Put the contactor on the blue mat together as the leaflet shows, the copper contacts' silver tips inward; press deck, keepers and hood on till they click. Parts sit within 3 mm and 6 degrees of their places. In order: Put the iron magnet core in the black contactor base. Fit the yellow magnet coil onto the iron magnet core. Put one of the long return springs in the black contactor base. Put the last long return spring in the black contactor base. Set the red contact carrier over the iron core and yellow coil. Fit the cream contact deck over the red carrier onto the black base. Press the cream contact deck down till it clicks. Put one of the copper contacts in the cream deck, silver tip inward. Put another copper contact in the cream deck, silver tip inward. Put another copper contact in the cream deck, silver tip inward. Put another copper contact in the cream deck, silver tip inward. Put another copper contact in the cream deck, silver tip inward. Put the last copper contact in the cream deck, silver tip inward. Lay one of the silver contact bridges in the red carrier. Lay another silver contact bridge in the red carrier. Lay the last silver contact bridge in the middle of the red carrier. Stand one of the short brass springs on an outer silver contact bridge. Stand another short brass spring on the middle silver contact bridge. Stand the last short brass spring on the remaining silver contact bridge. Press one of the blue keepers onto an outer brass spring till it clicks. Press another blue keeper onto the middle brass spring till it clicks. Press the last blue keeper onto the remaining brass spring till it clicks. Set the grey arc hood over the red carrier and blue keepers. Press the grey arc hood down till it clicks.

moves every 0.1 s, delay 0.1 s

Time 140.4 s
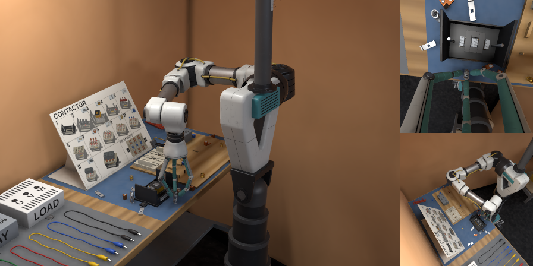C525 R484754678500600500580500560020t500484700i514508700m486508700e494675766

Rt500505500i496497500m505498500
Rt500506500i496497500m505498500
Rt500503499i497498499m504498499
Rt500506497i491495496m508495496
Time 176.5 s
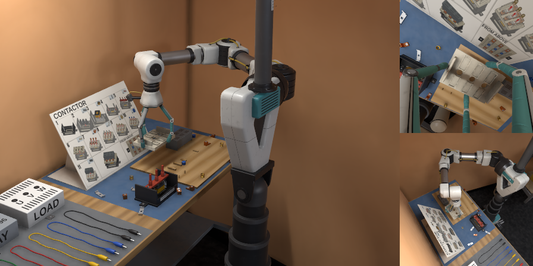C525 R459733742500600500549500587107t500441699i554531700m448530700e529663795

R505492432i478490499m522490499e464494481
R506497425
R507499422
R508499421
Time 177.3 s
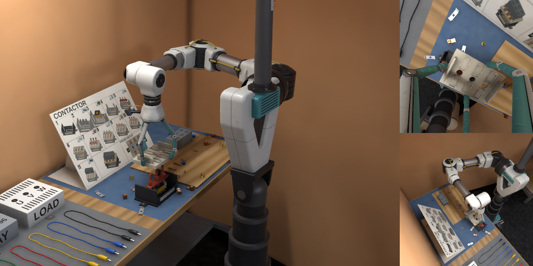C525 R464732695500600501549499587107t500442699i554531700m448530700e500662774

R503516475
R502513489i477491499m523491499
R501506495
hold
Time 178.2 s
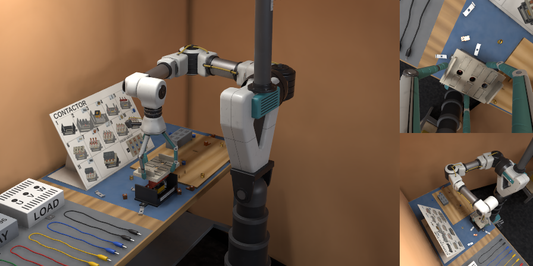C525 R465736687500600500549500587108t500442699i553532700m448531700e496664770

R500509498
R500512499
R500512499
hold
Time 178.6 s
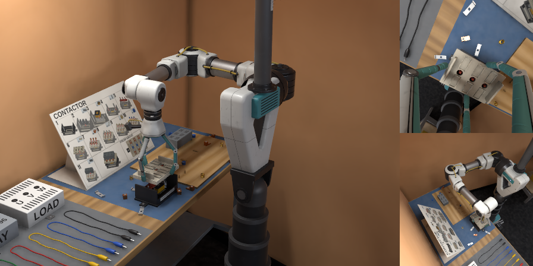C525 R465740687500600500549500587107t500442699i553532700m448531700e496667770

hold
R500500498i477492499
hold
hold
R500499499500501500500m523492498
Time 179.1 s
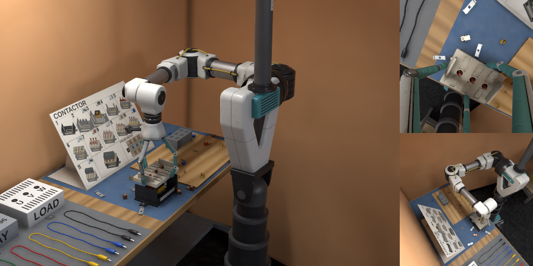C525 R465741687500600500549500587108t500442699i553532700m448531700e496667769

R501500500
R501504500
R501507499m524491498
R500508499
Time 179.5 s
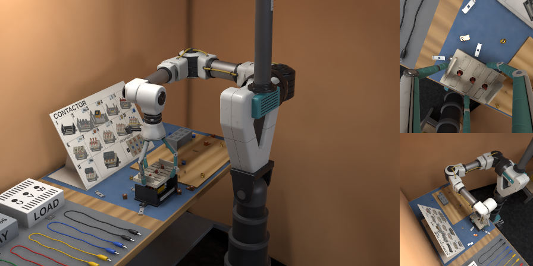C525 R465742687500600500550500587108t500443699i553533700m448532700e496667770

R500506498
R500504499
R500503499
R500504499
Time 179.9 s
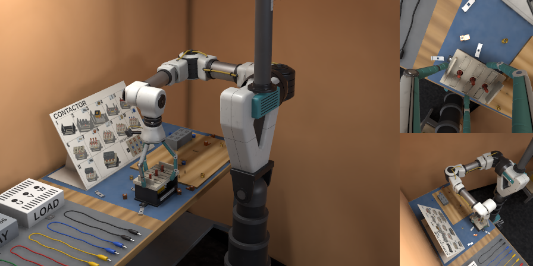C525 R465745687500600500550500587108t500443699i553533700m448532700e496669770

R500505499
R501504498
R501503499
Rt500510500i478492500
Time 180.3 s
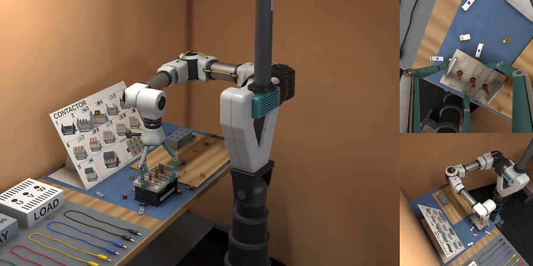C525 R465747687500600500550500587108t500443699i553533700m448532699e496670770

R500500499
Ri477491499m524492499
Ri475490499
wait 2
Rt500505500i488495500m512496500
Rt500501500i501500500m501500500
Rt500499500m499500500
Rt500498500i501501500m499501500
Rt500498500i501501500m499501500
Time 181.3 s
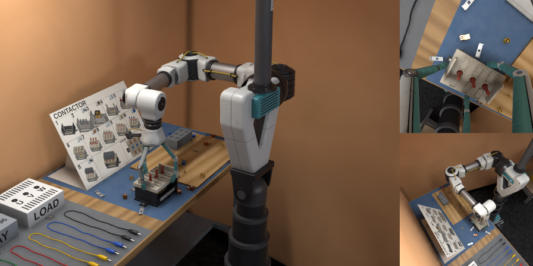C525 R465747687500600500550500587113t500440699i555534700m445533699e496670770

Rt500498500i502502500m498501500
Rt500491500i507504500m493504500
Rt500491500i506502500m494503500
Ri503500500m497501500
Ri499498500m500499500
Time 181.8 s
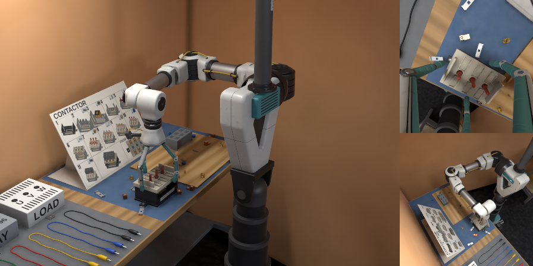C525 R465747687500600500550500587128t500431700i561536700m440536700e496670770

R501493499
R500480499
R500470499501498500500m500499500
R501467499500495500500
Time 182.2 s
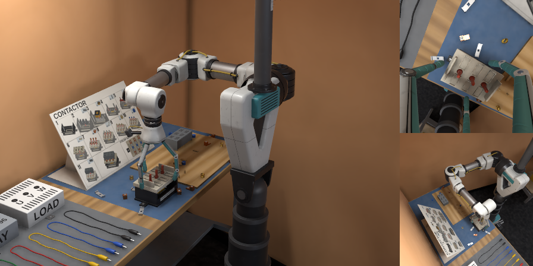C525 R464742687500600500550500587126t500431700i560535700m440535700e496667770

R501472499500491500500t500506500i496498500m505497500
R502479501500486500500t500511500i491495500m510495500
R503487503500482500500t500512500i490494500m510494500
R504493505500480500500t500512500i490494500m510494500
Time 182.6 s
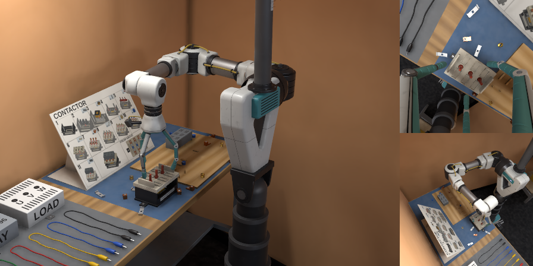C525 R465734688500600500540500592110t500439700i554531700m447531699e496664770

R504498506500479500500t500512500i490494500m510494500
R504501507500479500500t500512500i490494500m510494500
R504505505501480500500t500512500i490494500m510494500
R503510503501482500500t500505500i490494500m510494500
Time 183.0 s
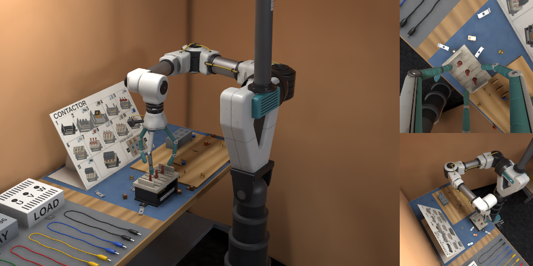C525 R466734690500600500513500599077t500457700i540523700m461523699e499663773

R502517501500486500500t500505500i496497500m504498500
R501524500t500503500i496498500m504498500
R501525500500496500500t500509498i490494498m510494498
R501520499t500501500i498499500m502499500
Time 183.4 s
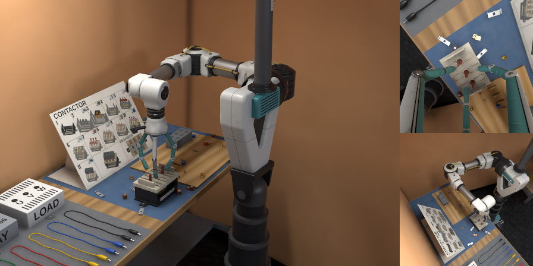C525 R467741691500600500501500600059t500464699i531518699m469518699e499667773

R500514499
R500511498t500497501
R500512499
R500514499m496502502
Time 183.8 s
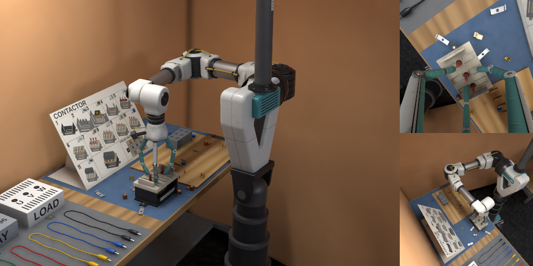C525 R467744691500600500500500600059t500463699i532518700m471517697e499669773

R500514499m495502503
Rm494503504
R500510499m494503505
R500506499m493503505
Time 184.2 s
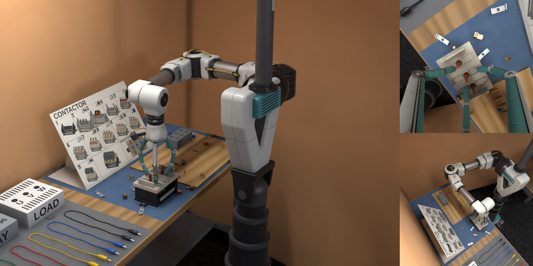C525 R467745691501600500500500600060t500462699i532519699m471518696e499669773

R500500500t500497500i504502500m489505506
R501495500t500496500m488506506
R501493499m487506505
Rt500499500i500501500m487507503
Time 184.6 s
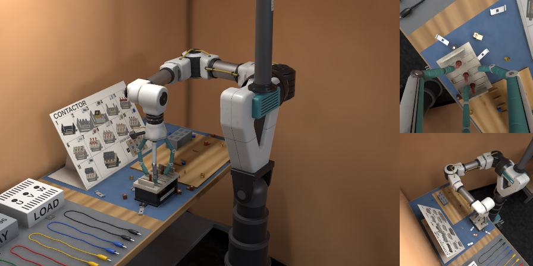C525 R467743691501600500500500600069t500459699i535520699m464520702e499669773

Rt500501500i499500500m502499498
Rm506497497
Rm506497497
Rm503499499
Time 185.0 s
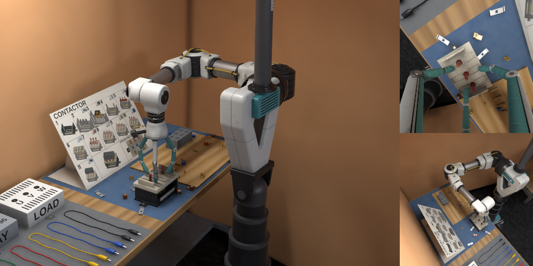C525 R467743691500600500500500600069t500460699i535521699m463521700e499668773

R500497499
R500487499
R499476498500499500500
R491471496500489500500
R480473493500478500500t500503500i498498500m503499500
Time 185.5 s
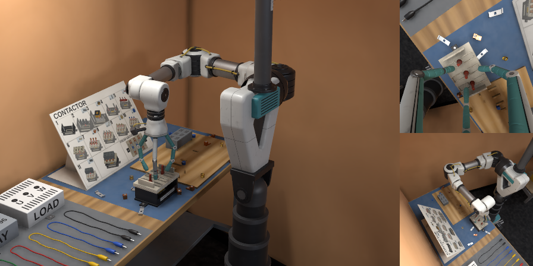C525 R467739691500600500500500600068t500460699i535521699m465520700e499666773

R461482489500469500500t500508500i493496500m507496500
R446491485500465500500t500512500i490494500m511494500
R440502483501463500500t500512500i490494500m511494500
R444512484501464500500t500512500i490494500m511494500
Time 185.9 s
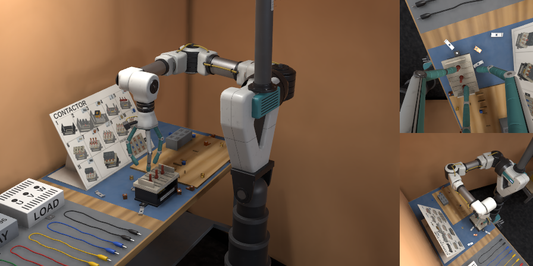C525 R456732688500600499470501595053t500468699i529517699m472517700e495663768

R460526488500467501500t500501500i499499500m502499500
R476537493500473501500t500510497i487492496m514492496
R490541497500482501500t500502500i498499500m502498500
R496537498t500503501i497499501m502499501
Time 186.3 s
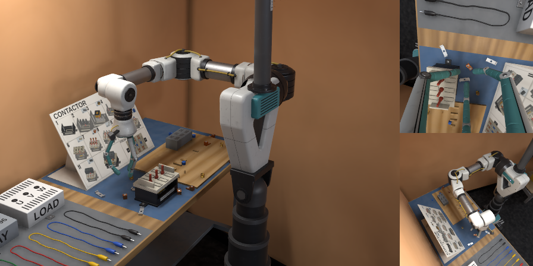C525 R440741684501600500434501575023t500481698i516509697m486509698e488668758

R499524498t500504499i494497499m507496498
R500512498t500520493i475486490m525485489
Rt500499501i501500501m497501501
hold
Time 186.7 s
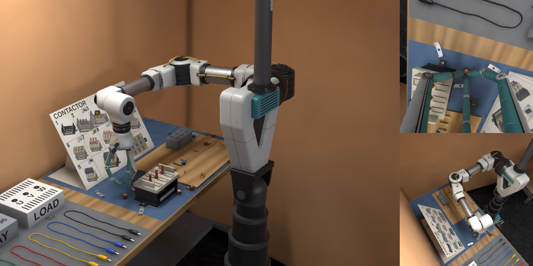C525 R439749684500600500430500571003t500489696i507504696m496503695e488671758

hold
Rm496503501
R501503499i501501500
R501509499500501500500
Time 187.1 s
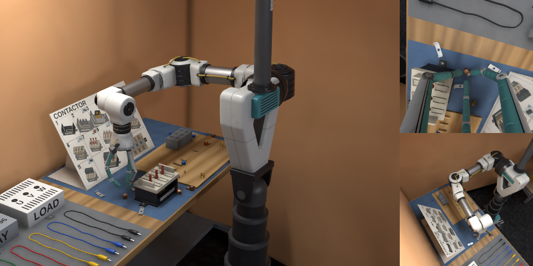C525 R439750684500600500430500571024t500481700i516509700m484509700e488672758

R501516499
R500520499
R500520499
R501519499
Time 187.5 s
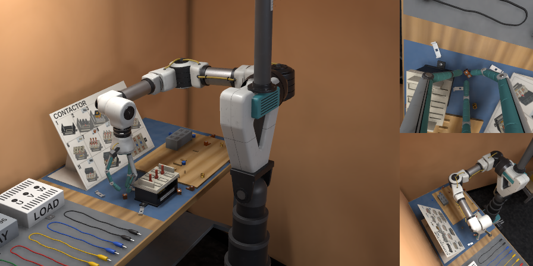C525 R439754684500600500431500572025t500481700i516509699m484509700e488674758

R501515499
R500510498
R500506498
hold
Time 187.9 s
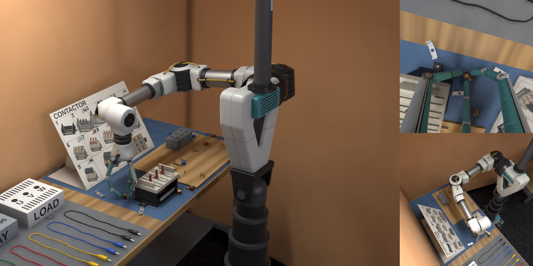C525 R440760684500600500431500572025t500481700i516509699m484509700e488677757

hold
hold
Rt500506500i496498500m504497500
hold
Rt500506500i496498500m504498500
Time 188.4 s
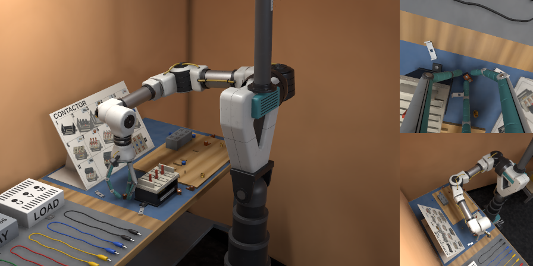C525 R440761684500600500431500572020t500484700i514508700m486508700e488677757

Rt500506500i496497500m505498500
Rt500501500i496497500m505498500
Ri496497500m500499500
Rt500506498i495498498m505497498
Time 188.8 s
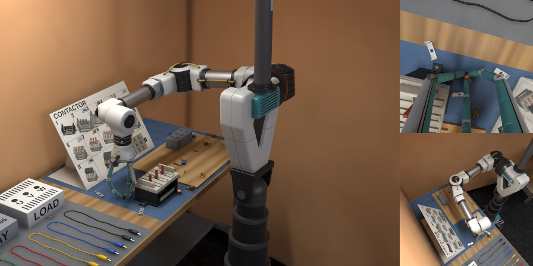C525 R440761684500600500431500572013t500487700i511506700m489507700e488677757

Rt500510497i492496497m508495497
Ri493497497m509495497
Ri493496497
Rt500507498m508494497
hold
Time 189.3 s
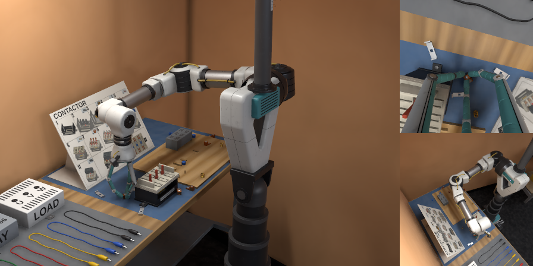C525 R440761684500600500431500572011t500489700i510506699m489507700e488677757

hold
R500488499
R500475499
R500456499
R501445499500499500500
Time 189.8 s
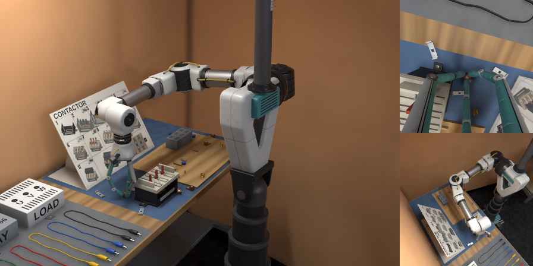C525 R440756684500600500431500572010t500489700i510506699m489507700e488674758

R504441499500492500500
R508444499500484500500
R518455500500478500500
R529467501500475500500
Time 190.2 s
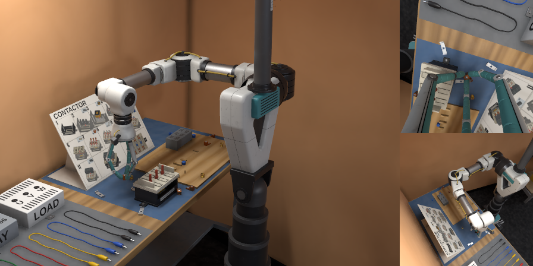C525 R440739684500600500425500567010t500489700i510506699m489507700e488666759

R544480501500475500500
R557490502500475499500
R564498502500475499500
R563503503500475499500
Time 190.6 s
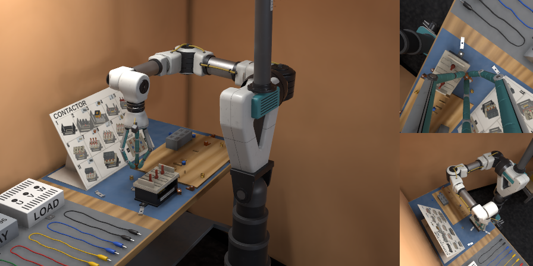C525 R453731685499600499409500542010t500489700i510506699m489507700e492662765

R553511502501475499500m508493496
R539519501501476499500
R523526499501481499500
R511527499500488499500
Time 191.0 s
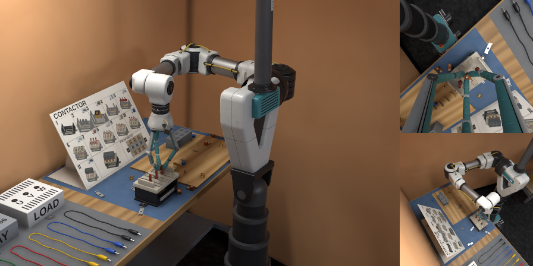C525 R473735686499600500401499511010t500489700i509506699m489507699e498665772

R504519499500494499500
hold
hold
hold
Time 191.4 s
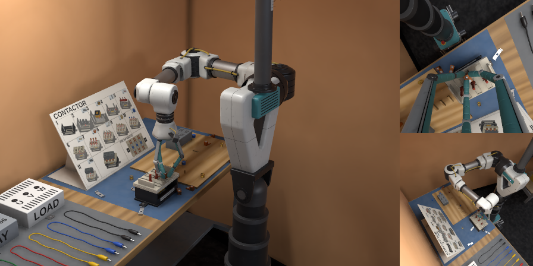C525 R475741686500600500400500503010t500489700i509506699m489507699e498668772

hold
R500501498500499500500
hold
R500503498
R500503498
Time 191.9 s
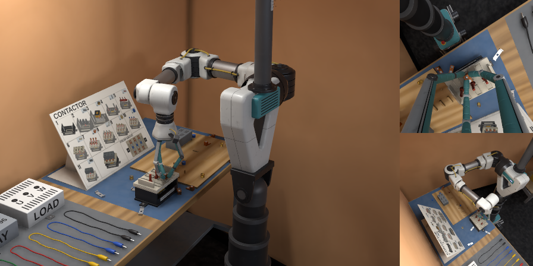C525 R475741686500600500400500502010t500489700i509506699m489507699e498668772

R500505498
R500505498
Ri495496498
hold
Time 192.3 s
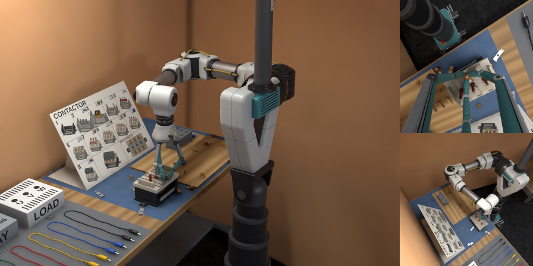C525 R475743686500600500400500502010t500489700i509506699m489507699e498669771

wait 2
Rt500505498i496497498m506495498
Rt500502499i499499499m502498499
Rt500499500i501500500m499500500
Rt500499500i501501500m499501500
Rt500498500i502501500m498501500
Rt500498500i502501500m498501500
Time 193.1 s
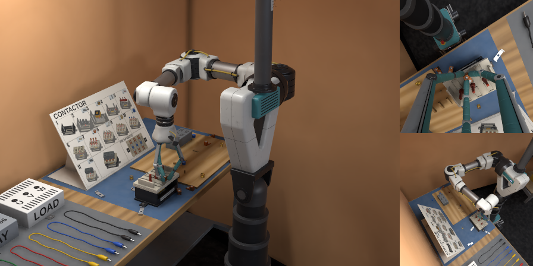C525 R475744686500600500400500502016t500486700i512507699m487508699e498669771

Rt500497500i502501500m497501500
Rm497501500
R500498499
R500490499
R501481499t500497500i502501500m498501500
R505476501500501500500t500498500m500500501
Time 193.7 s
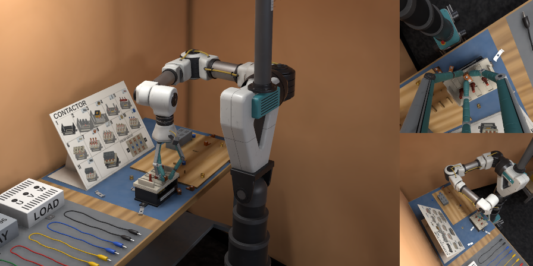C525 R475742686500600499400500502020t500484700i513508699m484509699e498669772

R511479505500502500500m501499500
R523487512500503500500m502499500
R534496518500504500500
R544506523501504500500e529501527
